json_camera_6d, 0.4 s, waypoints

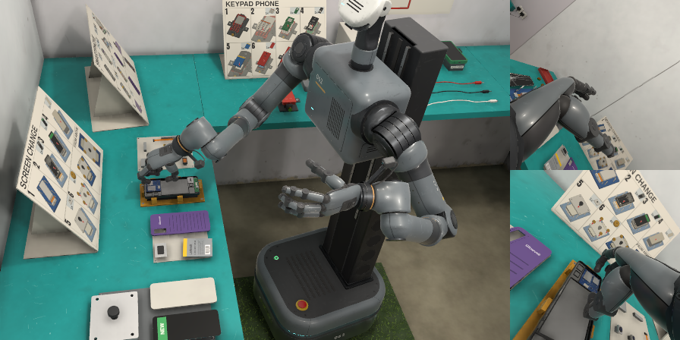R -294 34 1580, -21 68 71, -96 -2 -27, 26, tips 17 17 107, 27 75 109, 6 44 75, -13 40 67. L 97 19 1144, -85 -46 26, 50 -56 66, 96, tips 17 13 122, 29 -106 124, 6 -107 125, -18 -107 121. Base. Camera 1164, 7 -73 -68
{"right": {"position": [-0.294, 0.034, 1.580], "rotation": [0.167, 0.735, -0.657, -0.964, -0.018, -0.265], "gripper": 0.026, "thumb": [0.017, 0.017, 0.107], "index": [0.027, 0.075, 0.109], "middle": [0.006, 0.044, 0.075], "ring": [-0.013, 0.040, 0.067]}, "left": {"position": [0.097, 0.019, 1.144], "rotation": [0.160, -0.695, -0.701, 0.499, -0.556, 0.665], "gripper": 0.096, "thumb": [0.017, 0.013, 0.122], "index": [0.029, -0.106, 0.124], "middle": [0.006, -0.107, 0.125], "ring": [-0.018, -0.107, 0.121]}, "base": [0.000, 0.000, 0.000]}

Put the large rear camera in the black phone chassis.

{"right": {"position": [-0.254, 0.036, 1.573], "rotation": [0.589, 0.636, -0.498, -0.742, 0.182, -0.645], "gripper": 0.026, "thumb": [0.017, 0.017, 0.107], "index": [0.027, 0.076, 0.109], "middle": [0.006, 0.044, 0.075], "ring": [-0.013, 0.040, 0.067]}, "left": {"position": [0.097, 0.019, 1.144], "rotation": [0.160, -0.695, -0.701, 0.498, -0.556, 0.665], "gripper": 0.096, "thumb": [0.017, 0.013, 0.122], "index": [0.029, -0.106, 0.124], "middle": [0.006, -0.107, 0.125], "ring": [-0.018, -0.107, 0.121]}, "base": [0.000, 0.000, 0.000]}
